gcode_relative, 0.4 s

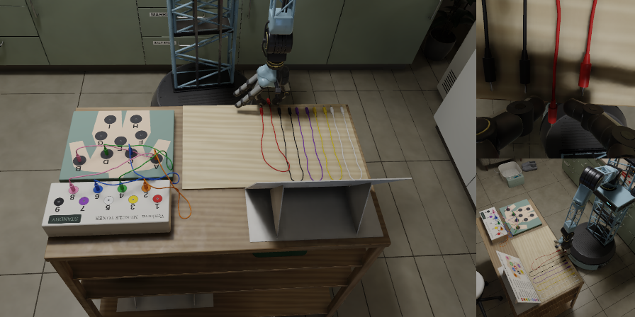R 600 156 822, 0 0 -100, -12 -99 0, 20, tips 0 -24 175, 30 120 161, 0 19 178, -30 121 160. Base. Camera 1691 -246 1970, -58 16 -80, 19 98 6

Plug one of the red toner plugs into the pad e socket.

G91 G1 X-4.2 Y1.4 Z-1.2 A0.0 B0.0 C0.0 S28.6
M100 (thumb) 0.0 -1.3 0.3
M100 (index) 0.0 -0.1 1.1
M100 (middle) 0.0 2.1 -0.5
M100 (ring) 0.0 1.1 -0.8
